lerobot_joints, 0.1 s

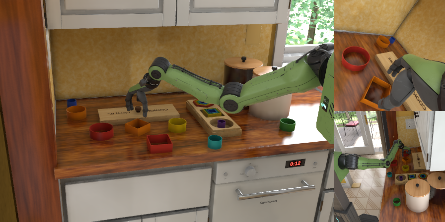R joints 49 28 61 -81 31, 659 -473 91, 0 0 -100, 68 -74 0, 70, tips 15 4 124, 24 89 125, 7 89 126, -10 40 66. Torso joints 750. Base. Camera 630 978 710, -6 -92 -39, -100 5 2
{"j1.pos": 48.7, "j2.pos": 28.1, "j3.pos": 61.5, "j4.pos": -80.7, "j5.pos": 30.9, "grip.pos": 73, "thumb_x.pos": 15.1, "thumb_y.pos": 4.3, "thumb_z.pos": 124.4, "index_x.pos": 23.7, "index_y.pos": 89.3, "index_z.pos": 125.4, "middle_x.pos": 6.8, "middle_y.pos": 89.0, "middle_z.pos": 125.5, "ring_x.pos": -9.7, "ring_y.pos": 40.3, "ring_z.pos": 65.8, "t1.pos": 750.4, "forward.pos": 0.0, "left.pos": 0.0, "turn_left.pos": 0.0}

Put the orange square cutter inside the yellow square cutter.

{"j1.pos": 47.7, "j2.pos": 27.8, "j3.pos": 60.2, "j4.pos": -78.5, "j5.pos": 31.5, "grip.pos": 87, "thumb_x.pos": 15.1, "thumb_y.pos": -4.7, "thumb_z.pos": 124.4, "index_x.pos": 23.7, "index_y.pos": 98.3, "index_z.pos": 125.4, "middle_x.pos": 5.8, "middle_y.pos": 98.0, "middle_z.pos": 125.5, "ring_x.pos": -9.7, "ring_y.pos": 40.3, "ring_z.pos": 65.9, "t1.pos": 750.4, "forward.pos": -0.1, "left.pos": 0.0, "turn_left.pos": 0.0}
